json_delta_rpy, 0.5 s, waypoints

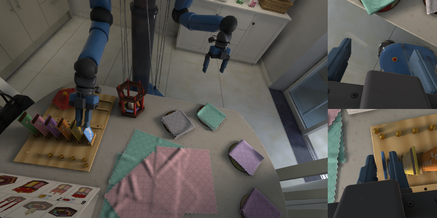R 615 -306 172, 62 -16 -77, -25 -97 0, 22. L 365 340 243, 26 0 -97, 0 -100 0, 94. Base. Camera 965 -120 768, -55 22 -81, 16 98 15

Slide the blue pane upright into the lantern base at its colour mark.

{"right": {"position": {"x": 3.2, "y": -0.9, "z": -4.1}, "grip": 0.00}, "left": {"position": {"x": 0.4, "y": -0.2, "z": -0.1}}, "base": {"forward": 0.2, "left": 0.0, "turn_left": 0.0}}
